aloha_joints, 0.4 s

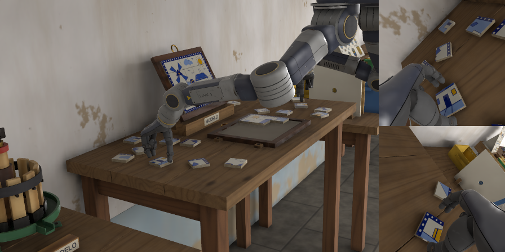R joints 82 35 -82 102 1 -91 67, 434 -420 46, 1 -1 -100, 45 -89 1, 68, tips 15 5 124, 23 88 125, 6 89 125, -10 40 66, -21 39 60. L joints 74 67 -95 69 81 -41 -17, 544 443 28, 0 0 -100, -99 16 -1, 68, tips 15 -5 124, 24 -88 125, 6 -89 126, -10 -40 66, -21 -39 59. Torso joints 637. Base. Camera -366 1534 522, 56 -78 -27, -82 -57 -5
[1.296, 1.169, -1.651, 1.198, 1.406, -0.724, -0.302, 0.71, 0.015, -0.005, 0.124, 0.024, -0.088, 0.125, 0.006, -0.089, 0.126, -0.010, -0.040, 0.066, -0.021, -0.039, 0.059, 1.423, 0.611, -1.428, 1.788, 0.010, -1.591, 1.175, 0.71, 0.015, 0.005, 0.124, 0.023, 0.088, 0.125, 0.006, 0.089, 0.125, -0.010, 0.040, 0.066, -0.021, 0.039, 0.060, 0.637, 0.000, 0.000, 0.000]

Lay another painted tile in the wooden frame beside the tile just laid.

[1.284, 1.134, -1.653, 1.159, 1.401, -0.700, -0.336, 0.71, 0.015, -0.006, 0.124, 0.024, -0.088, 0.125, 0.006, -0.089, 0.126, -0.010, -0.040, 0.066, -0.021, -0.039, 0.059, 1.419, 0.612, -1.427, 1.787, 0.010, -1.592, 1.177, 0.71, 0.015, 0.005, 0.124, 0.023, 0.088, 0.125, 0.006, 0.089, 0.125, -0.010, 0.040, 0.066, -0.021, 0.039, 0.059, 0.637, 0.000, 0.000, 0.000]
